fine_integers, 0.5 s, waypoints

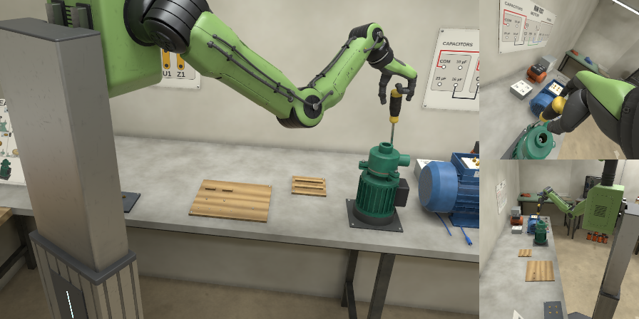R 657 -444 382, 19 -2 -98, 63 -77 14, 36, tips 15 11 125, 15 82 126, 6 44 74, -10 40 66. Base. Camera -530 -760 767, 72 52 -46, 60 -80 2
65689,-44360,38183,28647,10404,2732,3650,1527,1110,12477,1534,8162,12559,597,4357,7394,-993,4016,6595,0,0,0

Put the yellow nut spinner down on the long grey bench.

65704,-44338,38182,28651,10409,2725,2524,1539,1834,12480,1538,7216,12562,598,4359,7405,-993,4016,6606,-1,-2,3
